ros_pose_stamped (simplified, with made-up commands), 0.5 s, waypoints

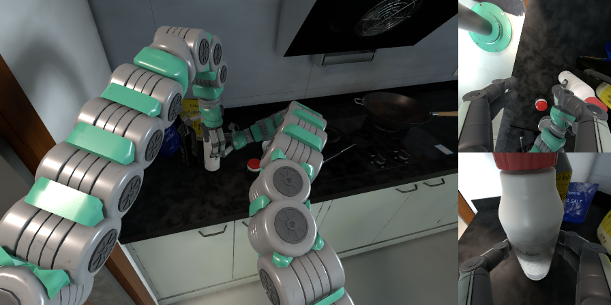R 743 -290 112, 33 85 -40, 93 -37 -1, 58, tips 0 -39 145, 12 36 146, -12 36 146. L 584 -229 275, 0 1 -100, 100 6 0, 55, tips 0 37 146, 12 -35 146, -12 -35 146. Camera 27 -35 750, 69 -32 -66, -42 -91 0
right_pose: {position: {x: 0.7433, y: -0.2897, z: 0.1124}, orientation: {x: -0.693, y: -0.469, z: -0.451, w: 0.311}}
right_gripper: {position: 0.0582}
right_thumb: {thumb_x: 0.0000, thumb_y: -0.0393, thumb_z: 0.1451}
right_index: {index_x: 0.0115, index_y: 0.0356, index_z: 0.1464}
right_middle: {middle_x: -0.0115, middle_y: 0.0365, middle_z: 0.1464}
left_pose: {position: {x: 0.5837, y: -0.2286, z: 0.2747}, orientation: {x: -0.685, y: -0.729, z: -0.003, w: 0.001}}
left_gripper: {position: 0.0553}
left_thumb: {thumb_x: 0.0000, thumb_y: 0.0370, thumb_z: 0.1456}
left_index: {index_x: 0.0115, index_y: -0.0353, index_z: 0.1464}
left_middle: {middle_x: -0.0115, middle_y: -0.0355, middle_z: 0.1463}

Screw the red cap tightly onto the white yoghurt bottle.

right_pose: {position: {x: 0.8403, y: -0.3128, z: 0.1101}, orientation: {x: -0.747, y: -0.378, z: -0.487, w: 0.249}}
right_gripper: {position: 0.0436}
right_thumb: {thumb_x: 0.0000, thumb_y: -0.0153, thumb_z: 0.1395}
right_index: {index_x: 0.0115, index_y: 0.0171, index_z: 0.1428}
right_middle: {middle_x: -0.0115, middle_y: 0.0173, middle_z: 0.1428}
left_pose: {position: {x: 0.5837, y: -0.2287, z: 0.2747}, orientation: {x: -0.685, y: -0.729, z: -0.003, w: 0.001}}
left_gripper: {position: 0.0561}
left_thumb: {thumb_x: 0.0000, thumb_y: 0.0375, thumb_z: 0.1456}
left_index: {index_x: 0.0115, index_y: -0.0357, index_z: 0.1464}
left_middle: {middle_x: -0.0115, middle_y: -0.0366, middle_z: 0.1463}
